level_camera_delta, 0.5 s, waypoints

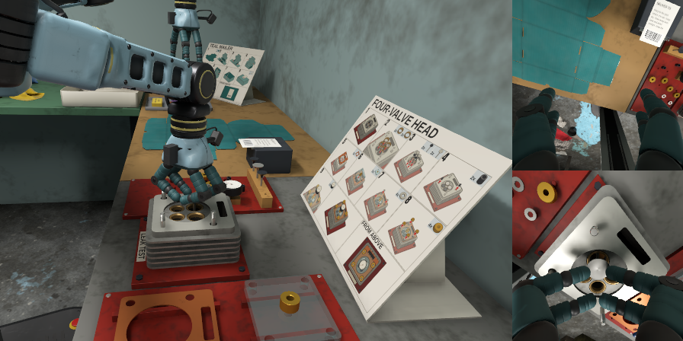R -104 323 590, -1 100 -5, 86 -1 -52, 16, tips 19 -16 109, 19 17 109, -19 9 105, -19 -9 105. L -197 123 1111, 0 100 0, 48 0 -88, 112, tips 19 66 131, 19 -66 131, -19 -66 131, -19 66 131. Base. Camera 1213, 3 38 92, 100 -7 0

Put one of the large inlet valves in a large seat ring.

R500517499497500503486t500505497i500492495m500500500r500500500 B500500500
